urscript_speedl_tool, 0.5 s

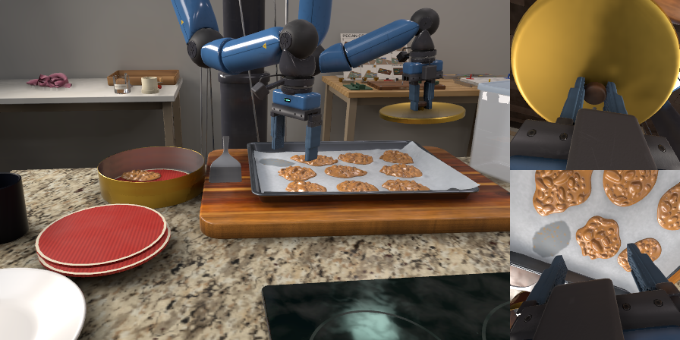R 84 278 850, -1 100 0, 65 0 -76, 89. L 476 254 1181, 10 99 -2, -98 9 -15, 30. Base. Camera 369, 0 36 93, 100 0 0

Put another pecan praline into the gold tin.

speedl(in_tool([0.010, 0.012, 0.013, 0.00, 0.00, -0.03]), a=5) # right
rq_move(13) # right
speedl(in_tool([0.000, 0.000, 0.000, 0.00, 0.00, 0.00]), a=5) # left
rq_move(255) # left
set_base([0.000, 0.000, 0.000])
